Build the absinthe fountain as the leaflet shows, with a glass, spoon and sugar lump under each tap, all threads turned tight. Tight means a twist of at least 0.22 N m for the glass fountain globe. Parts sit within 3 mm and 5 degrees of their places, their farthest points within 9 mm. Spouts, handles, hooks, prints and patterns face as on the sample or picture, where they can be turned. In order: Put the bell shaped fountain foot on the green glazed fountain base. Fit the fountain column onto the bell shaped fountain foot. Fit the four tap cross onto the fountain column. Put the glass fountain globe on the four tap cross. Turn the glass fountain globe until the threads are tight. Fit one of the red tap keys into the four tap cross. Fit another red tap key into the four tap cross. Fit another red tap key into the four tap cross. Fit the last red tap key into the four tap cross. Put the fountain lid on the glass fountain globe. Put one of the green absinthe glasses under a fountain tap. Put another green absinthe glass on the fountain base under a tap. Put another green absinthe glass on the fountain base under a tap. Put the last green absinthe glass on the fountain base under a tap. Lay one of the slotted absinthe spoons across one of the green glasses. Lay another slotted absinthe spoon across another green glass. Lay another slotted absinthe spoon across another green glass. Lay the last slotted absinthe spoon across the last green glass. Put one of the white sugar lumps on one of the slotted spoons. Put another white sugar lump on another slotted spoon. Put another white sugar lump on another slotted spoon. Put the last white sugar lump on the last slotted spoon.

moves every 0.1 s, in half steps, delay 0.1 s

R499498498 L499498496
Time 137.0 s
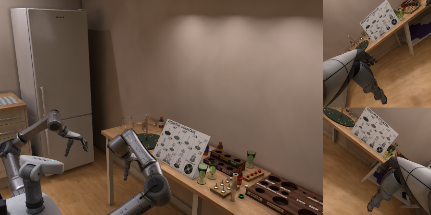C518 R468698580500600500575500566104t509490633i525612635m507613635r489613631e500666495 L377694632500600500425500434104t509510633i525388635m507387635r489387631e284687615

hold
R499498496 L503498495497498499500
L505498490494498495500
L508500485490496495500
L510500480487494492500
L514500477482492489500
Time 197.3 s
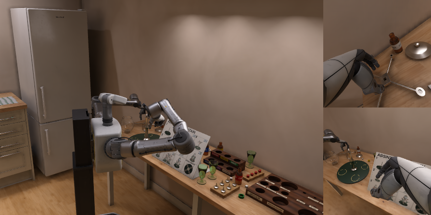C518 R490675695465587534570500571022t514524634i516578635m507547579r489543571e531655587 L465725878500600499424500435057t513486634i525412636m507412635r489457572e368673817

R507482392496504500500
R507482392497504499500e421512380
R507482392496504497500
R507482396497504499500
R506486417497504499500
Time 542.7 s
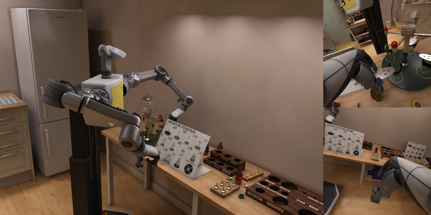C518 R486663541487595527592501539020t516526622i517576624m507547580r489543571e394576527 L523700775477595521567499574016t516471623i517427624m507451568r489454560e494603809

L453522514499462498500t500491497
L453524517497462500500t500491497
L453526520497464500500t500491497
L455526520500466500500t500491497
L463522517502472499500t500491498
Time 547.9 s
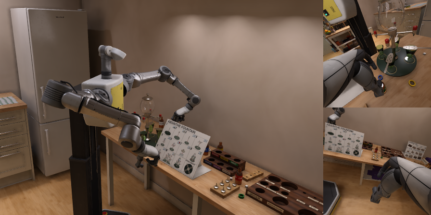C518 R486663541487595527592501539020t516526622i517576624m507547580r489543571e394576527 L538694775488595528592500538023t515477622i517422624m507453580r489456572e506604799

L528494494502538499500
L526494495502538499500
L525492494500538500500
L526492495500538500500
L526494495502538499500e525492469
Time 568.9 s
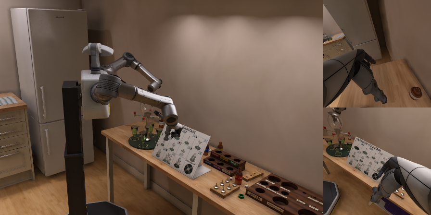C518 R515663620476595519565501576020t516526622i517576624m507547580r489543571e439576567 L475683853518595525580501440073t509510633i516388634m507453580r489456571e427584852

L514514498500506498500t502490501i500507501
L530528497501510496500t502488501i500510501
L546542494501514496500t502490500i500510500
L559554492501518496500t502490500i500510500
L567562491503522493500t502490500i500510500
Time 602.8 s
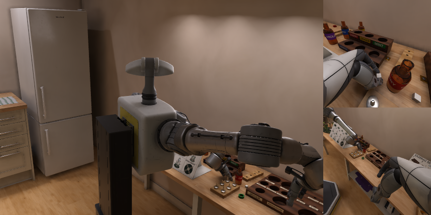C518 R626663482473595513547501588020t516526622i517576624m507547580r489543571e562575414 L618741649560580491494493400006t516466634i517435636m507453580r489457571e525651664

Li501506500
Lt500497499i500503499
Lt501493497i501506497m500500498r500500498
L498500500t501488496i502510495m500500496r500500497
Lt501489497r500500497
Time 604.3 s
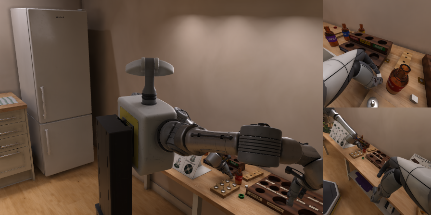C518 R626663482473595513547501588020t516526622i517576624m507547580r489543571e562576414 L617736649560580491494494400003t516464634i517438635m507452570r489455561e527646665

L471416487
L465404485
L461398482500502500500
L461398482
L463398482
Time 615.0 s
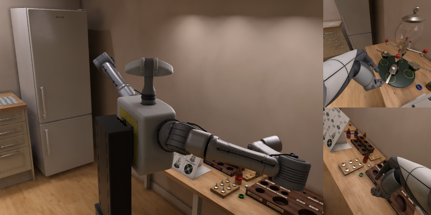C518 R627685570485599502542505591016t515527634i517571636m506547580r489543572e609619456 L456682731545585526559493420013t515470634i517429636m506453580r489457571e415565667

R506548590496512490500t500501500i499500500m500501500r500500499
R508552586496514488500t500501500i500499500
R511558585495516488500t500500501i500503500m500500501r500500501
R511564581495518488500e494558602
R511568579495520488500t500501500e486558601
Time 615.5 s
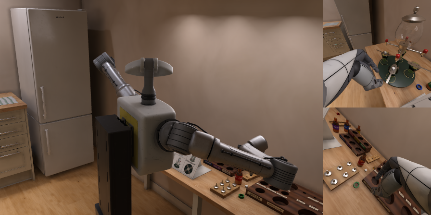C518 R630699595494600498553505585014t515529634i517570635m507547580r489543571e613635482 L456682731545585526559493420013t515470634i517429636m506453580r489457571e415565667

R513568577495522486500e478558603
R513572575495524486500e470558607
R513570575495524486500e461554610
R511570573495524486500e455548612
R511564569495522486500
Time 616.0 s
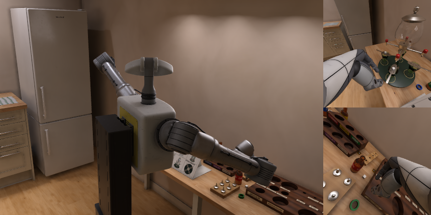C518 R633718616503600492569503572013t515530634i517571635m507547581r489543572e607650510 L456682731545585526559493420013t515470634i517429636m506453580r489457571e415565667

R512556561495518488500
R508540542496514490500
R505524524498510492500
R504512508
hold
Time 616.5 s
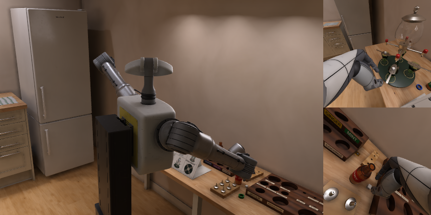C518 R636730629509599488579500562013t515530634i517571635m507547581r489543572e596657533 L456682731546585526559493420013t515470634i517429636m506453580r489457571e415565667

hold
hold
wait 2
L498498496
R500498494
R502498492
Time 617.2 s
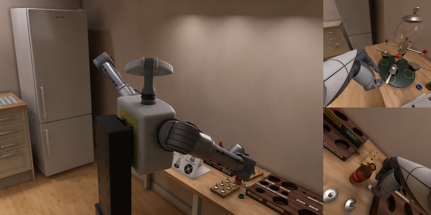C518 R636730629510599488579500562013t515530634i517571635m507547581r489543572e595657534 L456682731546585526559493420013t515470634i517429636m506453580r489457571e415565667

hold
L498498496
L498498496
hold
R498504496
R500518496
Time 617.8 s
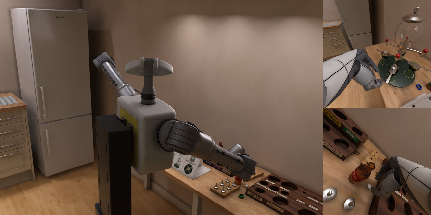C518 R636730628510599488579500562013t515530634i517571635m507547581r489543572e595657533 L455682731546585526559493420013t515470634i517429636m506453580r489457571e415565667

R500532494
R502538494
R502536494
R500528494
R500516494
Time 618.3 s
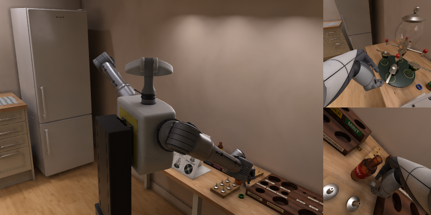C518 R637739628510599488579500562013t515530634i517571635m507547581r489543572e591662535 L455682731546585526559493420013t515470634i517429636m506453580r489457571e415565667

hold
hold
Rt500501500
Rt501504500i500497500
hold
Rt501504500i500497500
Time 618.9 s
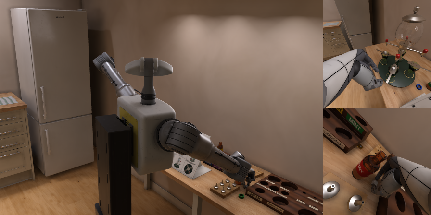C518 R637741627510599488579500562010t516532634i517570635m507547580r489543572e590662536 L455682731546585526559493420013t515470634i517429636m506453580r489457571e415565667

Rt501503500i500496500
Rt501503500
Rt501503500i500496500
Rt500503500i500496500
Rt500499500i499500500
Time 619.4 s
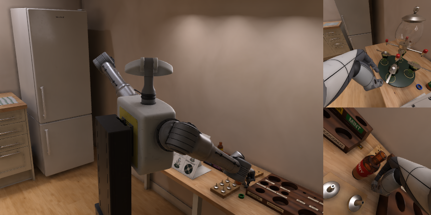C518 R637741627510599488579500562003t516536634i517565636m507547580r489543572e590662536 L455682731546585526559493420013t515470634i517429636m506453580r489457571e415565667

Rt500504499i500496499m500500499r500500499
Rt500509497i501492497m500500497r500500497
Rt501511497i502490497m500500496
Rt501510497r500500497
Rt501511497i502490497m500500497r500500497
Rt500511497m500500497r500500497
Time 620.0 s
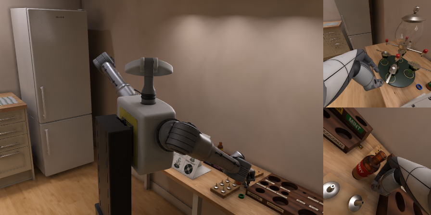C518 R637741627510599488579500562002t516537634i517564635m507547577r489543569e590662536 L455682731546585526559493420013t515470634i517429636m506453580r489457571e415565667

Rt501510497m500500497r500500497
Rt501510497m500500497r500500497
hold
R500484496t501510497m500500497r500501497
R500468496e516482497
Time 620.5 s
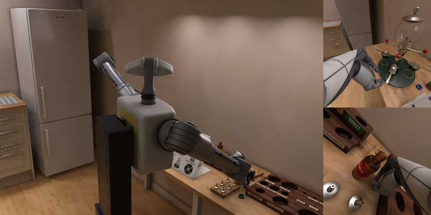C518 R637741627510599488579500562002t516538634i518564635m507547573r489543564e590662536 L455682731546585526559493420013t515470634i517429636m506453580r489457571e415565667

R498446494t501510497m500500497r500501498e526472489
R494430492e531470481
R493420486t501510497m500501498r500502499e535468475
R491420478
R488436457500504502500
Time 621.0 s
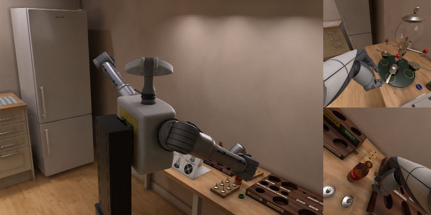C518 R636726626510599488579499562002t516538634i518564635m507548569r489545561e598655530 L455682731546585526559493420013t515470634i517429636m506453580r489457571e415564667

R485456437500506502500
R483480415500506502500
R482500401500508502500e516510415
R480510393500510502500e510512412
R478514393498510502500e504512412
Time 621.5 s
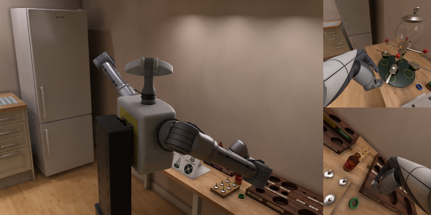C518 R632717608509599489582499558002t516538634i518564635m507548568r489546561e605654510 L455682731546585526559493420013t515470634i517429636m506453580r489457571e415564667

R478524397498508502500e495516416
R478536403500508502500e489520421
R479552423500506502500
R482564445
R488564463
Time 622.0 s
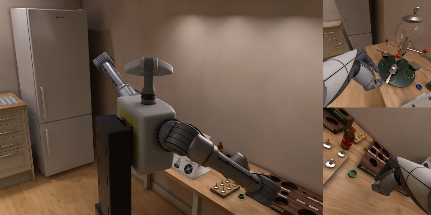C518 R626727582507599488586500552002t516538634i518564635m507548568r489546561e602661486 L455682731546585526559493420013t515470634i517429636m506453580r489457571e415565667

R491556478
R495544488
R496532496e494510506
R498520498
R500512498
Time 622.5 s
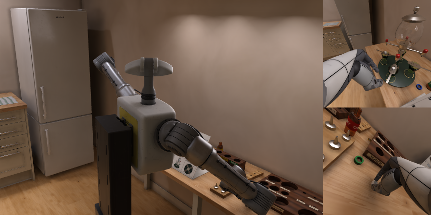C518 R625739578507599488586500552002t516538634i518564635m507548568r489546561e598666485 L455682731546585526559493420013t515470634i517429636m506453580r489457571e415565667

R500506496
hold
hold
hold
Rt501506498i501494498
Rt500501500i500499500
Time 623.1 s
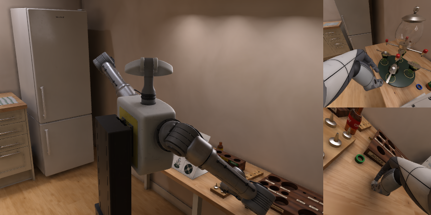C518 R625741578507599488586500552002t516538634i518564635m507548568r489546561e598666485 L455682731546585526559493420013t515470634i517429636m506453580r489457571e415565667

Rt500499500i500501500
hold
Rt500499500i500501500
Rt500499500i500501500
Rt499496500i499505500
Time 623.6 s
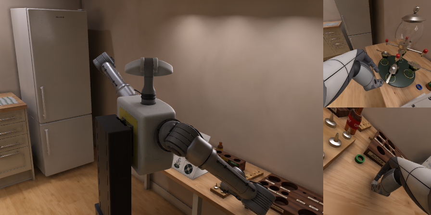C518 R625741578507599488586500552006t516536634i518566636m507548568r489546561e598666485 L455682731546585526559493420013t515470634i517429636m506453580r489457571e415565667

Rt499495500m500500502r500498505
Rm500499508r500497507
Rm500499505r500498507
Rm500500503r500499505
Rm500499504r500500504
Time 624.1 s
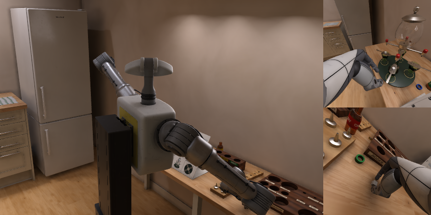C518 R625741578507599488586500552012t515531634i517571636m507547574r489543569e598666485 L455682731546585526559493420013t515470634i517429636m506453580r489457571e415565667

hold
Rm500499504
Rm500500502
R500498498502500502500m500501502
R500500496508500506500
R500500494516500511500
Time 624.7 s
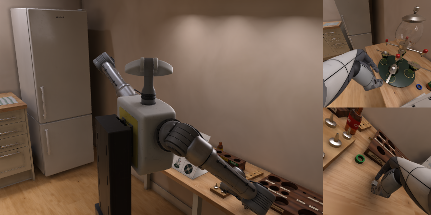C518 R625741578506599488586501551012t515531634i517571636m507546579r489543571e598666484 L455682731546585526559493420013t515470634i517429636m506453580r489457571e415565667

R502498492523500517500
R504498492527500521500
R504500490529500521500
R502502490531500521500e492498460
R504500492531502521500
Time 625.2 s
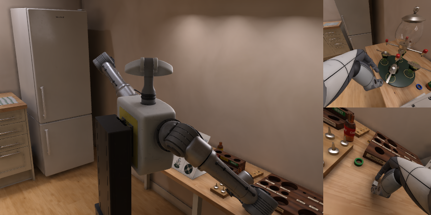C518 R625741578491599509585504552012t515531634i517571636m507547580r489543571e596666475 L455682731546585526559493420013t515470634i517429636m506453580r489457571e415565667

R504502492529502523500
R504502492529500523500
R504502490527500519500
R502500494519500513500
R500500496512500508500
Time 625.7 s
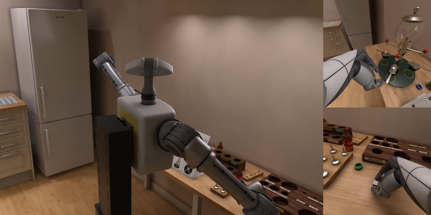C518 R625741577471589534585507553012t515531634i517571636m507547580r489543571e594666466 L455682731546585526559493420013t515470634i517429636m506453580r489457571e415565667

hold
hold
hold
Rt501503500i500497500
Rt501505500i500495500
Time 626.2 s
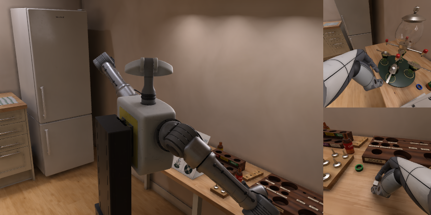C518 R625741577468586539584507553011t515531634i517571636m507547580r489543571e593666465 L455682731546585526559493420013t515470634i517429636m506453580r489457571e415565667

Ri500495500
Rt500504500i500494500
Rt500504500i500494500
Ri500496500
Rt500503499i501496498
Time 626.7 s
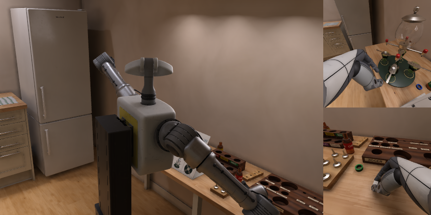C518 R625741577468586539584507553004t516536635i517564636m507547580r489543571e593666465 L455682731546585526559493420013t515470634i517429636m506453580r489457571e415565667

Rt501508498i502492497m500500498r500500498
Rt501512496i502489496m500500496r500500497
Rt501511496r500500497
Rt501512496i501488496m500500497r500500497
Rt501511497m500500497r500500497
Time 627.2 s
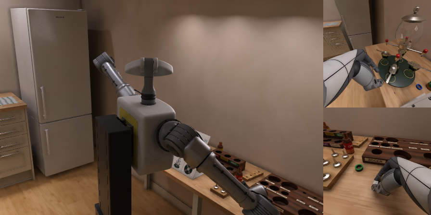C518 R625741577468586539584507553002t516537634i517563635m507547576r489544568e593666465 L455682731546585526559493420013t515470634i517429636m506453580r489457571e415565667

Rt501511497m500500497r500500497
Rt501511497m500500497r500500497
Rt501511497m500500497r500501497
R500492496t501511497m500500497r500501497
R500476496t501511497m500500497
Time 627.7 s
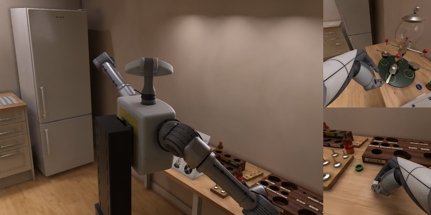C518 R626741577468586539584507553002t516537634i517563635m507547571r489544563e594665465 L455682731546585526559493420013t515470634i517429636m506453580r489457571e415565667

R500458496t501512496m500500497r500501498
R504440492500498500500t501512496m500501498
R511422486500494500500t501511497r499501499e535432479
R515406481500492500500t501511497r499501499e543410478
R517400477500490502500t501511497
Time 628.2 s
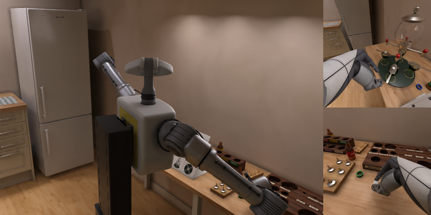C518 R628723575467587538583507556003t516537634i517563635m507548568r489546560e600652459 L455682731546585526559493420013t515470634i517429636m506453580r489457571e415565667

R517398475500490502500t501511496
R519396475500488500500t501511496
R519396475500488500500t501511497
R517394477500490502500t501511497
R517396477500490502500t501511497e514388489
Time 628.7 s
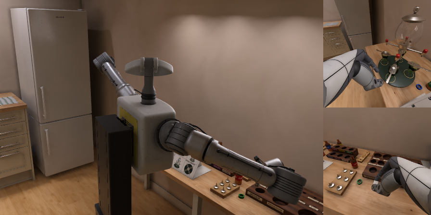C518 R632699569464587535578507563003t516537634i517563635m507548568r488546560e606630454 L455682731546585526559493420013t515470634i517429636m506453580r489457571e415565667

R519396477500490500500t501511497e508390490
R519394475500490500500t501511497
R517400477500490502500t501511497
R517408479500490502500t501511497
R513424483500492500500t501511497
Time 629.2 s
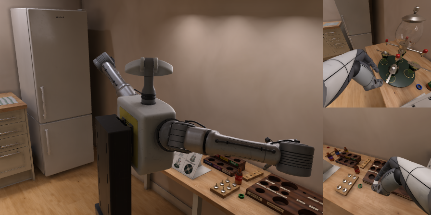C518 R637671563461586532572507569003t516537634i517563635m507548568r488546560e607603450 L455682731546585526559493420013t515470634i517429636m506453580r489457571e415565667

R509446486498494500500t501511497
R504468490t501511496
R500486496500498500500t501511496
Rt501511497
Rt501511497
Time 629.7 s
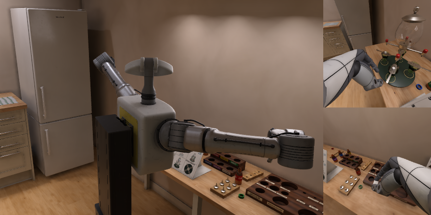C518 R639661561460586530569507572003t516537634i517563635m507548568r488546560e606595448 L455682731546585526559493420013t515470634i517429636m506453580r489457571e415565667

Rt501511497
Rt501511497
Rt501511497
Rt501511497 B501501502
Rt501511497 B503505509
Rt501511497 B507511519
Rt501511497 B511517530
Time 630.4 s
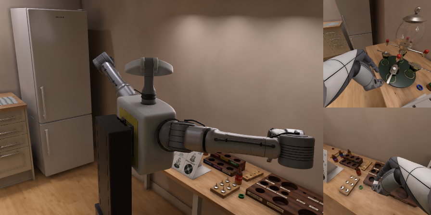C518 R638661565459586530568507573003t516537634i517563635m507548568r488546560e608596455 L452681731545585527561493421013t515470634i517429636m506453580r489457571e412565668

R497498508t501511496 B515523540
Rt501511496 B518529549
Rt501511497 B520534557
Rt501511497 L496500499500500500500 B522538564
Rt501511497 B524541570
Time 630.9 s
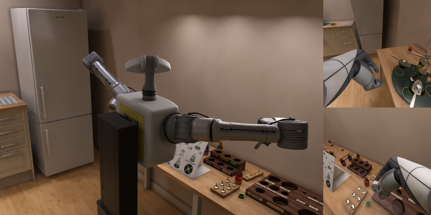C518 R633662606455586523556507583003t516537634i517563635m507548568r488546560e620596489 L424682741540585533572493431013t515470634i517429636m506453580r489457571e394565672

Rt501511497 B525543574
Rt501511497 B526545578
Rt501511497 B527546580
Rt501511497 B526546579
Rt501511497 B526546578
